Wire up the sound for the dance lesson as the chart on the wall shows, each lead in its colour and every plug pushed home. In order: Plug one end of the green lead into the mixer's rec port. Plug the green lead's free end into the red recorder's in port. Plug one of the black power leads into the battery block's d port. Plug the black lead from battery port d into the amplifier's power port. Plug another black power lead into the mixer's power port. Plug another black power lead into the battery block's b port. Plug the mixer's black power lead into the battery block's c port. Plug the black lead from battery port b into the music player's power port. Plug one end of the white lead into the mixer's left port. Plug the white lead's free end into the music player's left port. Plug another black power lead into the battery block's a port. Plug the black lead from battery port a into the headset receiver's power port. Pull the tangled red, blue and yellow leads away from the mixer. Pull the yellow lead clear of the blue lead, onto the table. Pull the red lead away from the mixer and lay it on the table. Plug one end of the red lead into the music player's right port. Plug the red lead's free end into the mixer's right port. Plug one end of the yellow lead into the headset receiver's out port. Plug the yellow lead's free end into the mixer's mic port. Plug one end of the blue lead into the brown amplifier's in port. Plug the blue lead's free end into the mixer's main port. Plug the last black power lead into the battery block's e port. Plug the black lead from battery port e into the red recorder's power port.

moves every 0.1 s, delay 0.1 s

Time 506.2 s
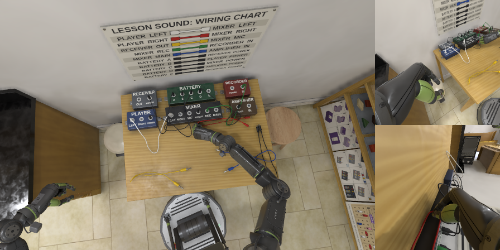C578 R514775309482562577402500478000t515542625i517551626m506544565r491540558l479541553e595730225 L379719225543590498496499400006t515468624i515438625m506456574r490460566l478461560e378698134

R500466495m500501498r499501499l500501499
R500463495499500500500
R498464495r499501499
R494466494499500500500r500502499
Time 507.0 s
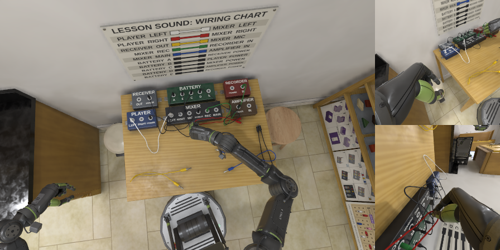C578 R508748304483564575402500478000t515541625i517551625m506545563r490543556l478542551e599721229 L379719225543590498496499400006t515468624i515438625m506456574r490460566l478461560e378698134

R473479489
R470483489499499500500
R469486488499499500500
R469489488499500500500
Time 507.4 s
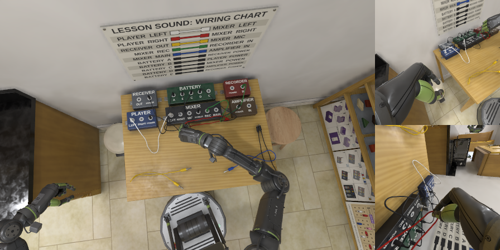C578 R496740300483565574402500478000t515541625i517551625m506545563r490543556l478542551e591722234 L379719225543590498496499400006t515468624i515438625m506456574r490460566l478461560e378698134

R468491488
R468492488499500500500
R469493489
R475495491
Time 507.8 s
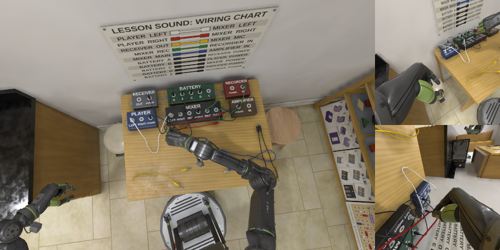C578 R482737295484566573402500478000t515541626i517551625m506545563r490543556l478542551e579724238 L379719225543590498496499400006t515468624i515438625m506456574r490460566l478461560e378698133

R483496494499500500500
R492497496
R499498498
hold
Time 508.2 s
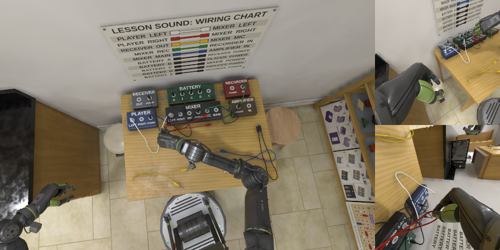C578 R475735293484567572402500478000t515541626i517551625m506545563r490543556l478542551e572725240 L379719225543590498496500400006t515468624i515438625m506456574r490460566l478461560e378698133

hold
hold
hold
hold
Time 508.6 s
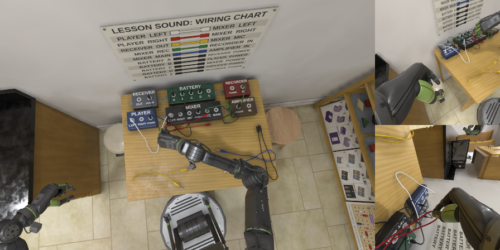C578 R475736293484567572402500478000t515541626i517551625m506545563r490543556l478542551e572725240 L379719225543590498496499400006t515468624i515438625m506456574r490460566l478461560e378698133

R502500500
hold
hold
hold
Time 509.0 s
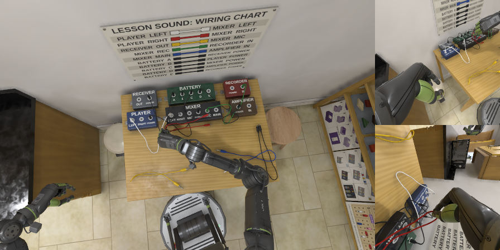C578 R475736293484567572402500478000t515541625i517551625m506545563r490543556l478542551e572725240 L379719225543590498496499400006t515468624i515438625m506456574r490460566l478461560e378698133

hold
R511492493498498500500
R521486486496496499500
R529482481496495498500
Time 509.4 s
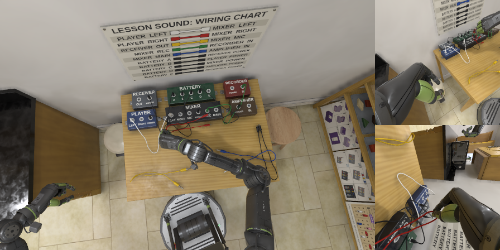C578 R478734291483569571403500476000t515541626i517551625m506545563r490543556l478542551e574724240 L379720225543590498496499400006t515468624i515438625m506456574r490460566l478461560e378698133

R533480478495495498500
R535478477495495499500
R534478478495495499500
R535479477495494498500
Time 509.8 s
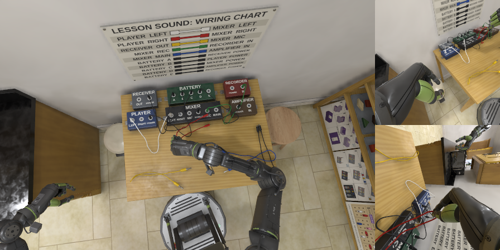C578 R491726282479573565405500469000t515541626i517551625m506545563r490543556l478542551e587718238 L379719225543590498496500400006t515468624i515438625m506456574r490460566l478461560e378698133

R535478477495494498500
R535479478495495498500
R535479478494495498500
R535479477494495498500
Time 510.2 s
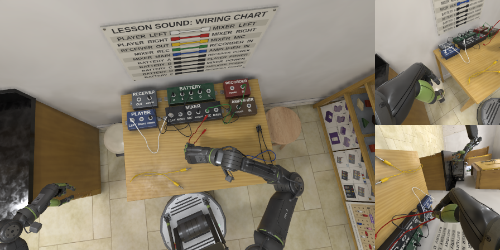C578 R506717272477578558408501462000t515541626i517551625m506545563r490543556l478542551e600710234 L379719225543590498496499400006t515468624i515438625m506456574r490460566l478461560e378698133

R530481477495496499500
R506495479t501519493
R481510482499501499500
R466519489499503499500
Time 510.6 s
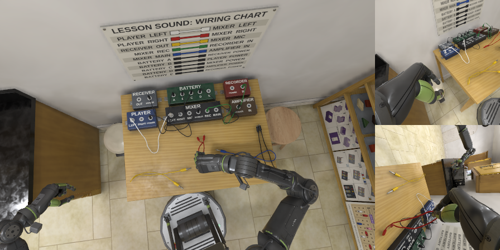C578 R512713262475582552409500458000t515541626i517551625m506545563r490543556l478542551e609704229 L379719225542591498496500400006t515468624i515438625m506456574r490460566l478461560e378698134

R462521494499503500500
R463523496500503500500
R465525496500503500500
R468527496500503501500
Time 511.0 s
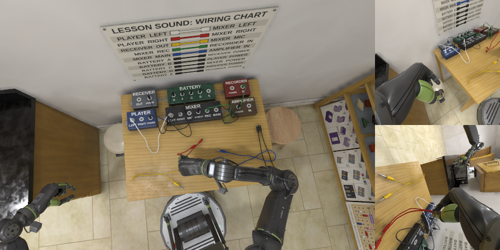C578 R496723260479582553407500462000t515541625i517551625m506545563r490543556l478542551e596713236 L379720225543590498496499400006t515468624i515438625m506456574r490460566l478461560e378698134

R469530497501503501500
R471532498501503500500
R472533498500503500500
R473534499500503501500
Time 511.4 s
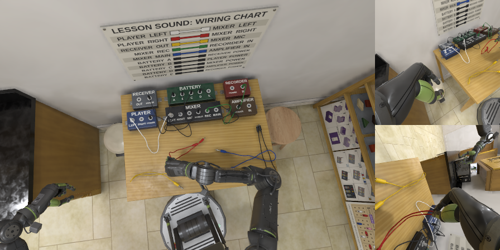C578 R482737259481582554406501466000t515541625i517551625m506545563r490543556l478542551e583722238 L379719225542590498496500400006t515468624i515438625m506456574r490460566l478461560e378698133

R474535499500503501500
R475535499500503500500
R476536499501503500500
R477537499501503501500
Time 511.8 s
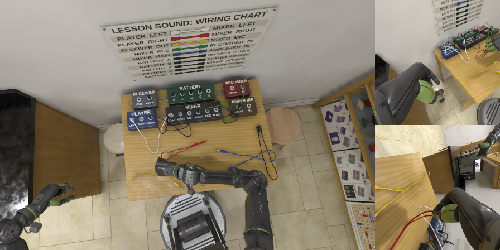C578 R470753259484582554404500471000t515541626i517551625m506545563r490543556l478542551e573731235 L379719225543590498496499400006t515468624i515438625m506456574r490460566l478461560e378698134

R478538499500503501500
R480538499500503500500
R481537499500503500500
R486530499500503501500
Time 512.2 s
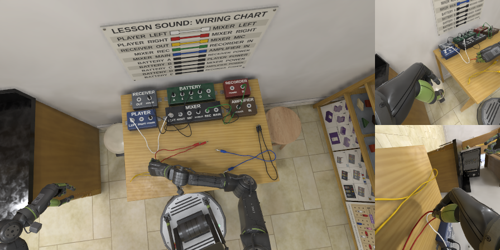C578 R460770259486582555403501475000t515541625i517551625m506545563r490543556l478542551e564739230 L379719225543590498496499400006t515468624i515438625m506456574r490460566l478461560e378698134

R491519500
R497509500501501500500
hold
hold
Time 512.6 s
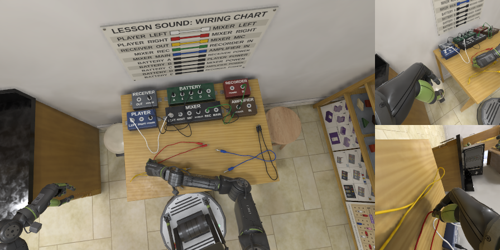C578 R456777259488582556402500478000t515541625i517551625m506545563r490543556l478542551e559742226 L379719225543590498496499400006t515468624i515438625m506456574r490460566l478461560e378698134

hold
hold
hold
R501501499t501517494i503485494 L501497499
R501503499t501504498i501497498m500499504r500498502l500500501 L502495499
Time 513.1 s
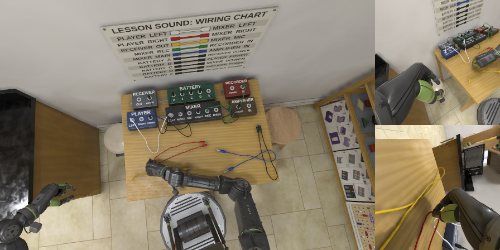C578 R456777259488582556402500478000t515541625i517551625m506545563r490543556l478542551e559742226 L379719225543590498496500400006t515468624i515438625m506456574r490460566l478461560e378698134

Rt500487500i499515501m500499509r500498506l500499503 L503493500
Rt500478499i499522500m500501508l501498505 L503493500
Rt500478499i498523499m500501505r500499504l500499504 L504493500
Rt500487499i499513499m500500502r500500502 L505494501
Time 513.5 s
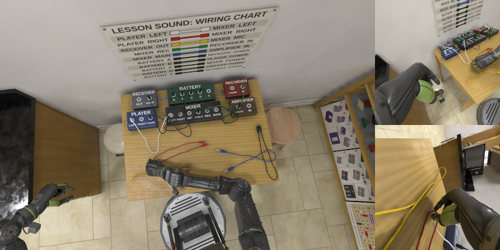C578 R456778259488582556402501478007t515531625i516563626m506544570r490541561l479540554e559743226 L379718225543590498496499400006t515468624i515438625m506456574r490460566l478461560e378697134

Rt500496500i499504500r500500502l500500502 L506494501
Rm500499502r500500502 L506495501
R502494498t500501500r500500502l500500502 L508495502
R503488495i500499500r500500502 L509496502
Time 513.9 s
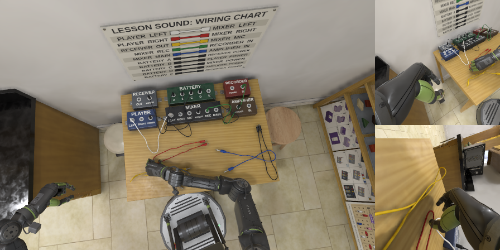C578 R456778259488582556402500478026t515518625i515575625m506544573r490541564l478540558e559743226 L381716226543590498496500400006t515468624i515438625m506456574r490460566l478461560e378697135

R503485493l500500501 L510496502
R503484490l501499501 L510497502
R504480487 L510498503
R506477486499501500500t500506500i500494500 L511498503
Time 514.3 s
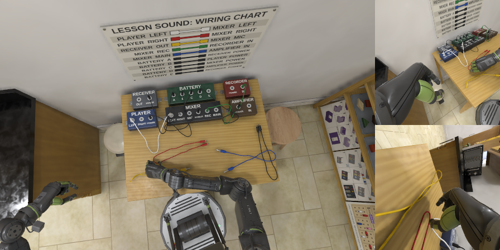C578 R457773256487582556403500478025t515519624i515575625m506543574r490541566l478540559e559742226 L384714227543590498496499400006t515468624i515438625m506456574r490460566l478461560e378697135

R511476492t500512500i500488500 L512499503
R518477501498502500500t500506500i500493500 L512499503
R529478509496504499500t500506499i501494499l500500499 L513500504
R540477512494505499500t500504500i500496500l500500501 L513500504
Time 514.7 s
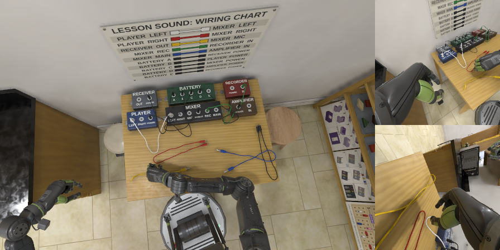C578 R462763253488583555402500480012t515528625i515566626m506543574r490541566l479539560e562741228 L389715229543590498496499400006t515468624i515438625m506456574r490460566l478461560e378698136

R550475515493506499500t500504499i500495499l500500499 L513501504
R557474517492507499500t501508498i501491498m500500497r500500498l500500498 L513501503
R560474518491507499500t500501500i500498500m500500501r500499500l501500500 L513501503501500500500
R561476518491507499500t500504499i501495499m500500499r500500499l500500499 L512501503
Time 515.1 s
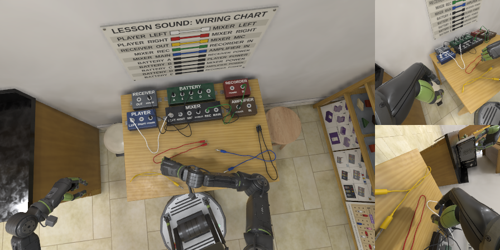C578 R482753259494588547401499488003t515533623i516560624m506543573r490541565l479539559e578734231 L394715231543590498496499400006t515468624i515438625m506456574r490460566l478461560e378699138

R561477518491507499500t500498501i500501501m500500502r500500501l500500501 L511501503
R562478518490508499500t499498501i499504501r500500501l500500501 L510501503
R563478519490508500500i499505501 L510501503
R563479519491508500500 L510501502
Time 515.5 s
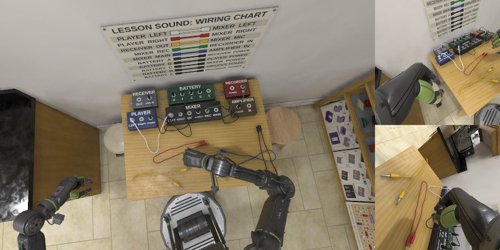C578 R508743266499594535400500499003t515534624i516559625m506543574r490540565l479539559e599721229 L398716233543590498496500400006t515468624i515438625m506456574r490460566l478461560e378700138

R563479519491508500500t500499500 L509501502
R563479518491508500500 L508502502
R562480518491507501500 L508502502
R562480518491507501500 L507501501
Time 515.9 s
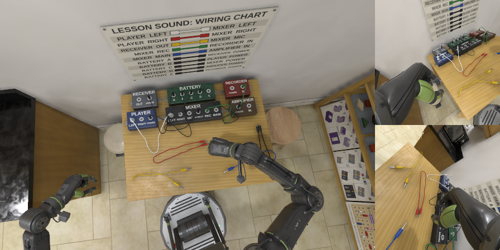C578 R536734274502597522401500511006t515532624i515561625m506543574r490540566l479539559e617706221 L402717234543590498496500400006t515468624i515438625m506456574r490460566l478461560e379700140

R563480518491508501500 L506501501
R561481517491508501500 L506501501
R556483516492507501500 L505501501
R549485513493506501500 L504501501
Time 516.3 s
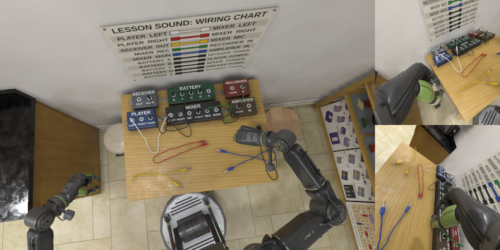C578 R562725282501600509403499522006t515532624i515561625m506543574r490540566l479539559e625693214 L405718235543590498496500400006t515468624i515438625m506456574r490460566l478461560e379701141

R539488510495504501500 L504501501
R528492507496503500500 L504500500
R514496503
R504498500499501499500
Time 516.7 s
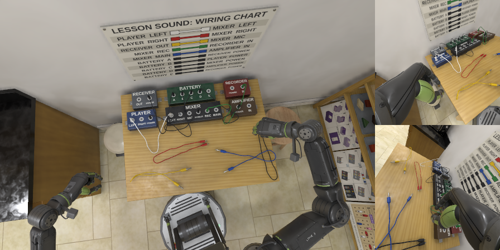C578 R580720287499600501404499529006t515532624i515561625m506543574r490540566l479539559e625691214 L407719236543590498496500400006t515468624i515438625m506456574r490460566l478461560e379702141

hold
hold
hold
hold
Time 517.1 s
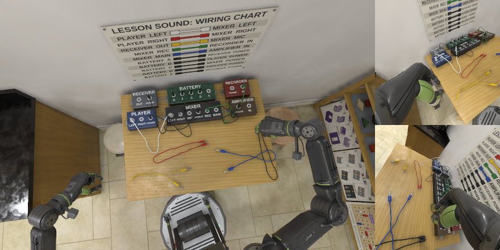C578 R581719287500600500405500530006t515532624i515561625m506543574r490540566l479539559e625692214 L407719236543590498496500400006t515468624i515438625m506456574r490460566l478461560e379702141

R499499498
R498499497 L498500498
hold
hold
hold
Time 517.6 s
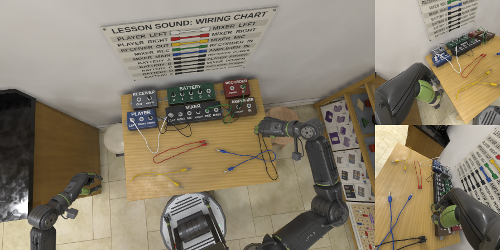C578 R581720287500600500405500530006t515532624i515561625m506543574r490540566l479539559e625692214 L407719236542591498496500400006t515468624i515438625m506456574r490460566l478461560e379702141

B502502496
B509508484
B520515466
L496501501500500500500 B529522451
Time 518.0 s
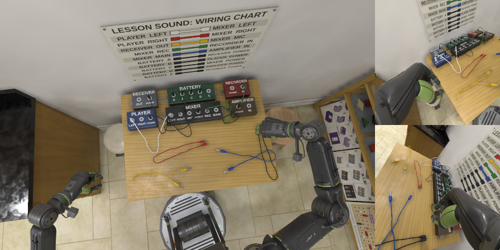C578 R583720285500600500405500532006t515532624i515561625m506543574r490540566l479539559e624692213 L407719238542591498494500400006t515468624i515438625m506456574r490460566l478461560e377702145

B534526442
B534526442
B530523448
B522517461
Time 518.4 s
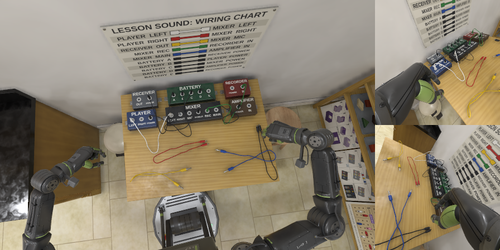C578 R588719282500600500412500547006t515532624i515561625m506543574r490540566l479539559e620692203 L408720264541591491478500402006t515468624i515438625m506456574r490460566l478461560e365702175

B511508479
hold
hold
R501499497
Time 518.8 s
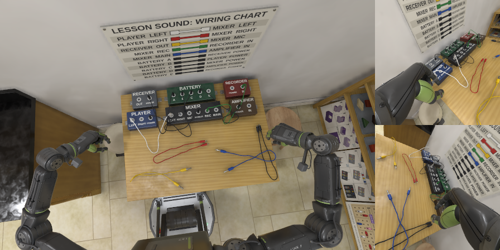C578 R593719280500600500415500553006t515532624i515561625m506543574r490540566l479539559e617691197 L411719275540591487470500404006t515468624i515438625m506456574r490460566l478461560e361701190

hold
hold
L498501501
hold
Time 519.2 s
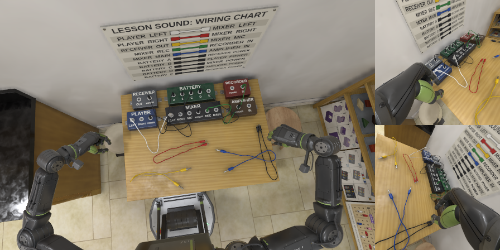C578 R593720279500600500415500553006t515532624i515561625m506543574r490540566l479539559e617692198 L412719274540591488471500404006t515468624i515438625m506456574r490460566l478461560e361702190

hold
hold
R498499498
R490503500503503498500
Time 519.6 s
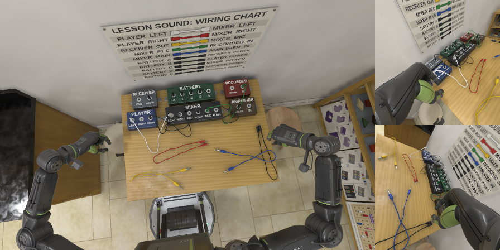C578 R593719279500600500415500553006t515532624i515561625m506543574r490540566l479539559e617692198 L412719274540591488471500404006t515468624i515438625m506456574r490460566l478461560e361702190

R480507500506506496500
R469511500508510494500
R460514500510512493500
R456517499511512492500
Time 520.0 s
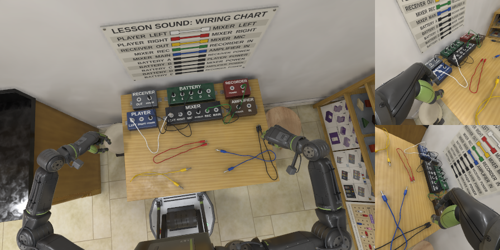C578 R586723280506600506420501560006t515532624i515562625m506544574r490540566l479539559e619684192 L412719274540591488471500404006t515468624i515438625m506456574r490460566l478461560e361702190

R455518500511512492500
R454519501510512492500
R455519503510513491500
R455519504511514489500
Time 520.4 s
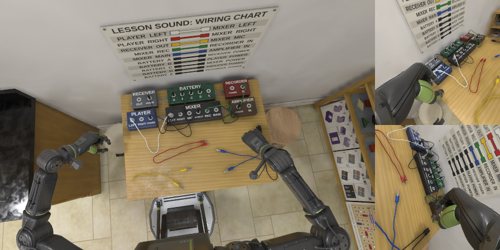C578 R567732281521596518433501574006t515532624i515562625m506543574r490540566l479539559e618691194 L411719274540591488471500404006t515468624i515438625m506456574r490460566l478461560e361702190

R451521503511515488500
R448524503510515486500
R446526503509516485500
R447528503508516485500
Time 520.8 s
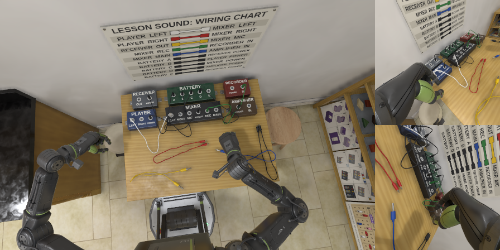C578 R547742283542587526450498587006t515532624i515562625m506543574r490540566l479539559e601721212 L412719274540591488471500404006t515468624i515438625m506456574r490460566l478461560e361702190

R447531503507515484500
R451532503506514484500
R457531502505512486500
R465530502503510489500
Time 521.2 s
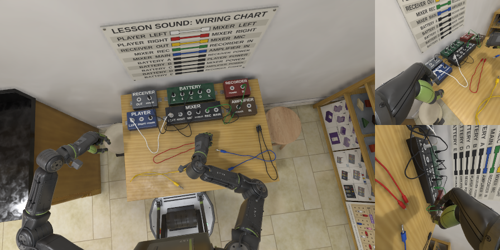C578 R526754285565573522471497596006t515532624i515562625m506543574r490540566l479539559e570738226 L411719274540591488471500404006t515468624i515438625m506456574r490460566l478461560e361702190

R476526501502508492500
R485522500501505494500
R492518500501502497500e486502501
R497513500
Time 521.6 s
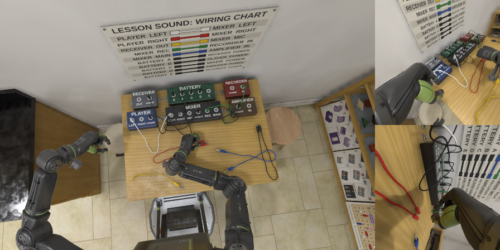C578 R514766286577562515483497598006t515532624i515562625m506543574r490540566l479539559e552742228 L411719274540591488471500404006t515468624i515438625m506456574r490460566l478461560e361702190

R500507500500500500500
R501502499
hold
hold
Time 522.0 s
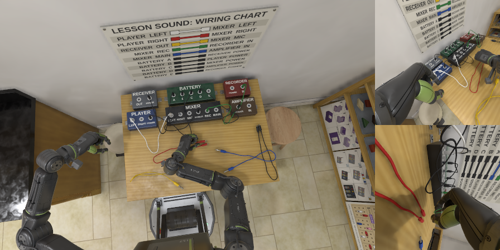C578 R513769286578561515484496599006t515532624i515562625m506543574r490540566l479539559e550742228 L411719274540591488471500404006t515468624i515438625m506456574r490460566l478461560e361702190

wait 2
R502499499
R503499500
R503499500
hold
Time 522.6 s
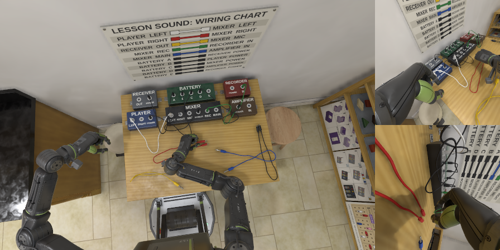C578 R514769286578561515483497599006t515532624i515562625m506543574r490540566l479539559e551742228 L411719274540591488471500404006t515468624i515438625m506456574r490460566l478461560e361702190

hold
R502505499
R503511498
R503516498
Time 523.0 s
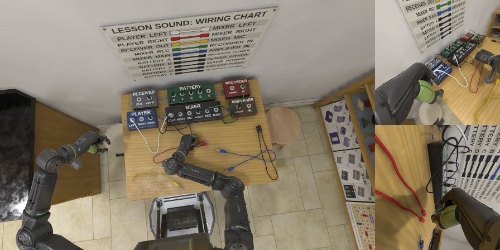C578 R514771286578561515484497599006t515532624i515562625m506543574r490540566l479539559e551743227 L411719274540591488471500404006t515468624i515438625m506456574r490460566l478461560e361702190

R502517499
R501515499
R501511499
R501508499
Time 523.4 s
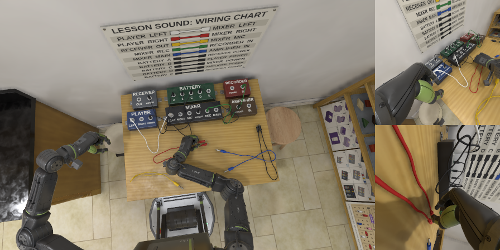C578 R514778286578561515484497599006t515532624i515562625m506543574r490540566l479539559e551745225 L411719274540591488471500404006t515468624i515438625m506456574r490460566l478461560e361702190

R500506499
R501504499
R501503499
hold
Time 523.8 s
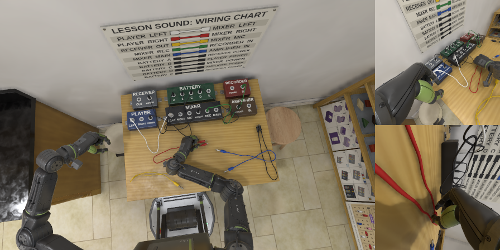C578 R514781286578561515483496599006t513532624i515562625m506543574r490540566l479539559e550745224 L411719274540591488471500404006t515468624i515438625m506456574r490460566l478461560e361702190

Rt503500500
hold
hold
Rt503504500i501496500
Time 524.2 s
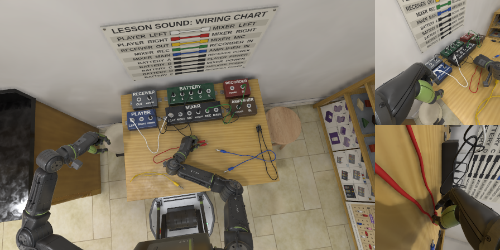C578 R514781286578561515484496599006t513532624i515561625m506543574r490540566l479539559e550745224 L411719274540591488471500404006t515468624i515438625m506456574r490460566l478461560e361702190

Rt502504500
Rt502504500i501495500
Rt502504500i501494500
Ri501494500
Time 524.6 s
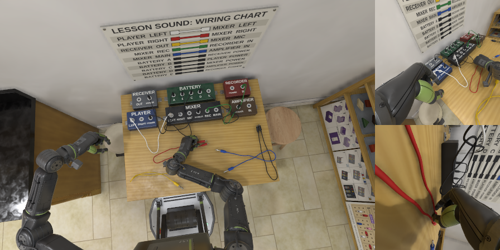C578 R514781286578561516483496599002t514535624i516560626m506543574r490540566l479539559e550745224 L411719274540591488471500404006t515468624i515438625m506456574r490460566l478461560e361702190

Rt501504500i501492499
Rt501504500i501492499
Rt501504500
Rt501504500i502491498
